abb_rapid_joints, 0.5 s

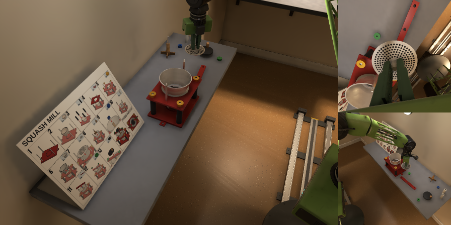R joints 0 28 98 0 54 32, 824 -7 201, 1 -1 -100, -53 -85 0, 11. Torso joints 549. Base. Camera 247 839 855, 45 -53 -72, -76 -66 1
MoveAbsJ [0.4,27.5,97.7,-0.4,54.5,31.7], vmax, fine, tool0;
g_MoveTo 10.6;
Set_torso [549.0];
Set_base [0.0,0.0,0.0];

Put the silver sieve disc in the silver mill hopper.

MoveAbsJ [-7.8,24.4,98.8,-0.2,56.6,39.0], vmax, fine, tool0;
g_MoveTo 0.0;
